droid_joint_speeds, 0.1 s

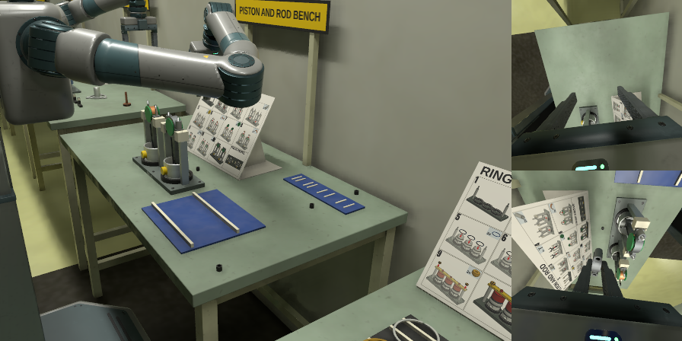R joints 78 44 -63 120 96 -81 -10, 530 -95 304, 6 49 -87, -100 9 -1, 22. L joints 94 65 -75 117 100 -106 144, 501 379 329, 0 0 -100, 100 3 0, 100. Torso joints 802. Base. Camera -129 -1360 604, 52 77 -38, 83 -56 1

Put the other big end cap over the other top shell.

[0.15, -0.45, -0.15, 0.32, -0.16, 0.03, 0.67, 1.00, 0.00, 0.00, 0.00, 0.00, 0.00, 0.00, 0.00, 0.22, -0.001, 0.000, 0.000, 0.00]
